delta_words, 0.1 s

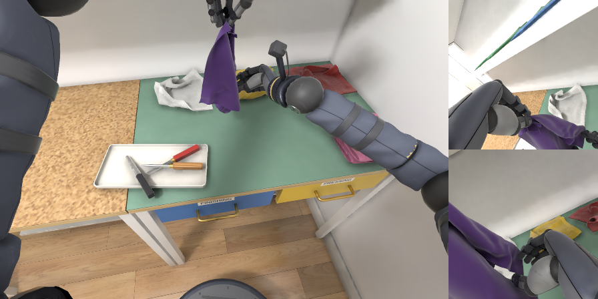R 34 364 517, -81 50 30, 35 0 94, 26, tips 15 26 124, 21 67 126, 4 68 126, -12 68 121, -28 70 109. L 8 182 482, -26 94 22, 71 34 -61, 0, tips 14 -40 125, 19 -53 126, 4 -50 125, -12 -47 122, -28 -49 109. Base. Head 5 52. Camera 1344, 0 79 62, 100 0 0

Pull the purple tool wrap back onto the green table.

R right 0 open 1t500500501i500500500m500500500r500500500l500500500 L right 0 tipaway 0 open 1t503476490i500515494m501505498r500499500l500500500 B500500500
